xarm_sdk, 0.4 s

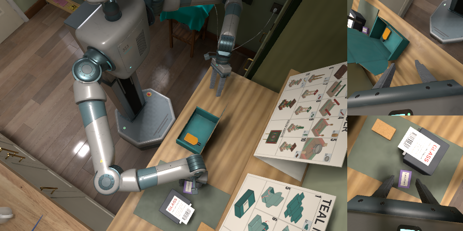R 651 -372 972, 9 -24 -97, -93 -37 0, 76. L 523 126 1046, 18 -46 -87, -70 56 -45, 70. Base. Camera 619 -446 2053, -20 30 -93, 85 52 -1
right.set_servo_cartesian([650.6, -371.5, 972.3, 179.9, -14.6, -68.2])
right.set_gripper_position(502)
left.set_servo_cartesian([522.9, 126.1, 1045.9, -152.7, -12.9, -135.3])
left.set_gripper_position(465)
base.move(0.0, 0.0, 0.0)

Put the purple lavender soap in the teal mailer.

right.set_servo_cartesian([648.5, -371.0, 931.5, 179.8, -14.6, -69.1])
right.set_gripper_position(480)
left.set_servo_cartesian([523.2, 126.2, 1045.7, -152.8, -12.9, -135.2])
base.move(0.2, 0.0, 0.0)
